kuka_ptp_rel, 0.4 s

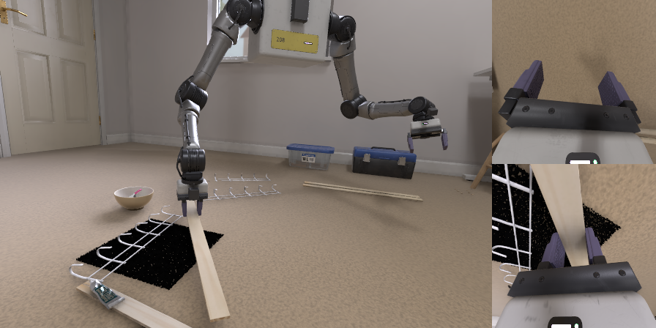R joints -4 29 -17 64 33 -60 -2, 292 -425 78, -7 0 -100, -4 100 0, 36. L joints -17 26 19 104 47 -68 120, 376 448 312, 49 -20 -85, -67 -70 -22, 94. Torso joints 9. Base. Camera 1124 -494 412, -94 28 -20, 28 96 5

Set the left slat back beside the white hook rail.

R: PTP_REL {A1 4.04, A2 3.89, A3 -0.40, A4 7.71, A5 2.81, A6 -18.55, A7 2.81}
R: GRIP(0.8)
L: PTP_REL {A1 -0.09, A2 0.07, A3 0.10, A4 0.00, A5 0.10, A6 0.00, A7 -0.07}
